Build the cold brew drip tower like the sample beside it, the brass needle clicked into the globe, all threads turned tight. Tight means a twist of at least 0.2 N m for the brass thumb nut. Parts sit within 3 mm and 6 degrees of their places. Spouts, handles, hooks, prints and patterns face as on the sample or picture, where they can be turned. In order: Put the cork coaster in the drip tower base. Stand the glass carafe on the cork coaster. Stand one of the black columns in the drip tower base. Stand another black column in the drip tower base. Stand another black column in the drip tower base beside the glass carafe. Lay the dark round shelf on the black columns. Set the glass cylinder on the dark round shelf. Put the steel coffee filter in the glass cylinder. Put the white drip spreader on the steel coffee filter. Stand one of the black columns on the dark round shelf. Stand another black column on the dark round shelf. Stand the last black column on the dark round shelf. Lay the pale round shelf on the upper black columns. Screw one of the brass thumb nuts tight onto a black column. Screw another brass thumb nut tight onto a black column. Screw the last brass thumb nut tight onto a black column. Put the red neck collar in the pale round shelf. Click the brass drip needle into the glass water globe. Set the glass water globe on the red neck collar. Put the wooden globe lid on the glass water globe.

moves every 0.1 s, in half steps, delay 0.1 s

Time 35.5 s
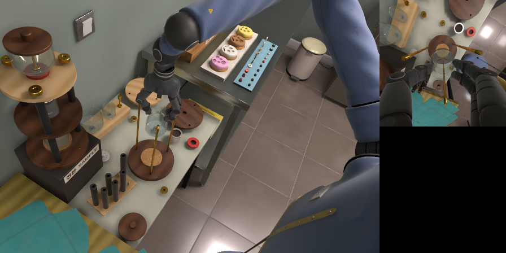C550 R506689418500600502599500489042t500467676i515531678m485532678e598567461

R500582497e474552517
R500580497e475552515
R501580496e474554514
R501580499500500500500e475554513
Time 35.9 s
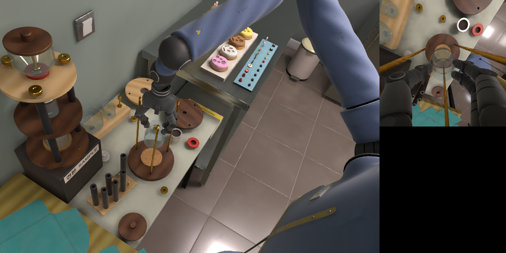C550 R506709418501600502599500489042t500467676i515531678m485532678e592578464

R501578499
R500572497
R501556496
R501538496
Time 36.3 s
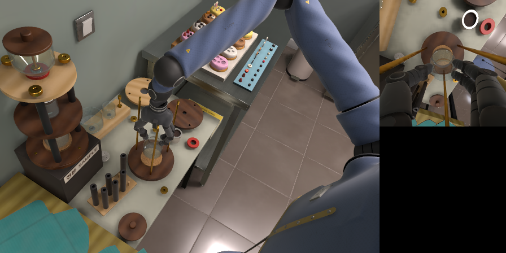C550 R506724418501600502599499489042t500467676i515531678m485532678e588587465

R500516497
hold
hold
R500502497
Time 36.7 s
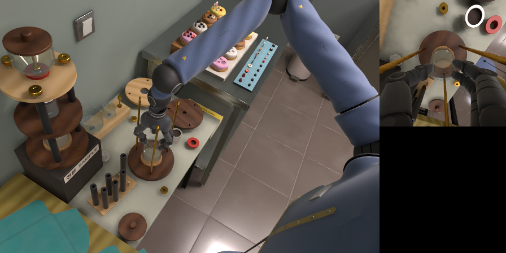C550 R506730418501600502599500489042t500467676i515531678m485532678e587591466

R500510497500500497500
R500512497
R499508499
R500502497
